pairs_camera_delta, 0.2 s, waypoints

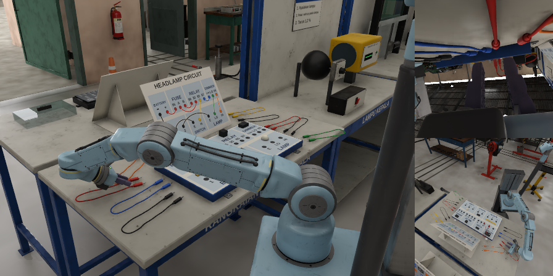R -273 150 1200, 70 36 62, -51 -37 78, 23. Base. Camera 666, 0 -90 -43

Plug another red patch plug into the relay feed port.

position x=+11 y=+0 z=+11 rotation rx=-0.1 ry=+0.0 rz=+0.0 | base forward=+0 left=+0 turn_left=+0.0
